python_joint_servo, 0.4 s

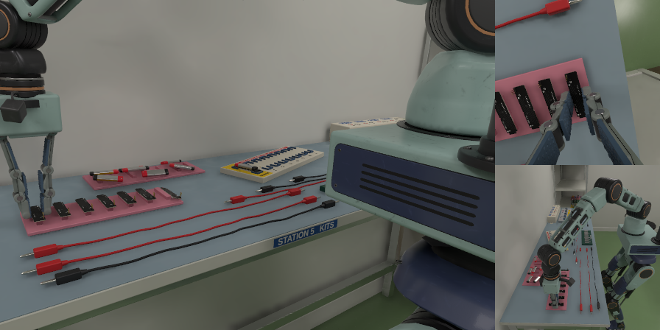R joints -42 61 0 66 0 53 42, 495 425 36, -1 0 -100, 0 100 0, 16. Torso joints 398. Base. Camera -188 500 284, 77 -58 -27, -60 -80 4
arm.servo_j([-0.733, 1.058, 0.008, 1.160, -0.002, 0.925, 0.739])
arm.gripper.move(0.016)
torso.move(0.398)
base.move(0.000, 0.000, 0.000)

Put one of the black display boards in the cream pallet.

arm.servo_j([-0.719, 1.007, 0.009, 1.200, -0.002, 0.936, 0.727])
arm.gripper.move(0.012)
